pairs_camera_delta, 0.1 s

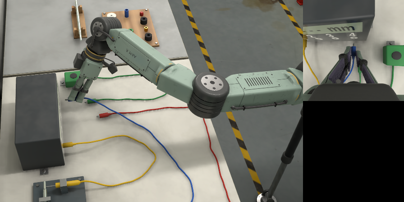R -236 -21 1417, -43 76 48, -20 -60 78, 13. Base. Camera 1876, 3 -68 -73

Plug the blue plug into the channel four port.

position x=-2 y=+0 z=+0 grip=-13
